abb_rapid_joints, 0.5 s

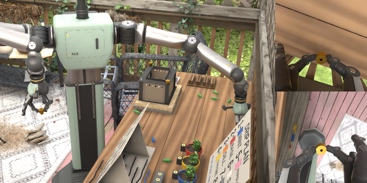R joints 128 51 -120 133 -75 17 -100, 404 -238 253, 0 0 -100, -5 -100 0, 19, tips 0 -19 145, 23 78 145, 0 18 146, -23 78 145. L joints 84 68 -125 38 -53 28 57, 439 781 50, 11 6 -99, -96 25 -9, 18, tips 0 19 144, 23 -90 139, 0 -17 146, -23 -89 140. Torso joints 772. Base. Camera 1885 -123 1113, -86 20 -47, 22 98 2
T_ROB_R: MoveAbsJ [127.8,51.1,-119.9,132.6,-74.8,17.1,-99.7], vmax, fine, tool0;
T_ROB_R: g_MoveTo 18.9;
T_ROB_R: Set_thumb [0.0,-18.9,144.5];
T_ROB_R: Set_index [23.0,77.5,145.1];
T_ROB_R: Set_middle [0.0,17.7,146.1];
T_ROB_R: Set_ring [-23.0,78.2,145.2];
T_ROB_L: MoveAbsJ [84.3,68.1,-124.6,37.7,-53.0,27.9,57.4], vmax, fine, tool0;
T_ROB_L: g_MoveTo 18.2;
T_ROB_L: Set_thumb [0.0,19.2,144.3];
T_ROB_L: Set_index [23.0,-90.4,139.1];
T_ROB_L: Set_middle [0.0,-16.7,145.5];
T_ROB_L: Set_ring [-23.0,-89.3,139.8];
Set_torso [772.0];
Set_base [0.0,0.0,0.0];

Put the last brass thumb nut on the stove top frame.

T_ROB_R: MoveAbsJ [127.8,51.1,-119.9,132.5,-74.8,17.1,-99.8], vmax, fine, tool0;
T_ROB_R: g_MoveTo 3.8;
T_ROB_R: Set_thumb [0.0,-8.9,140.6];
T_ROB_R: Set_index [23.0,77.9,145.1];
T_ROB_R: Set_middle [0.0,2.1,140.1];
T_ROB_R: Set_ring [-23.0,78.5,145.1];
T_ROB_L: MoveAbsJ [99.9,76.1,-117.7,65.1,-69.0,8.0,62.3], vmax, fine, tool0;
T_ROB_L: g_MoveTo 3.7;
T_ROB_L: Set_thumb [0.0,3.3,138.3];
T_ROB_L: Set_index [23.0,-88.4,140.1];
T_ROB_L: Set_middle [0.0,5.3,136.5];
T_ROB_L: Set_ring [-23.0,-90.1,139.3];
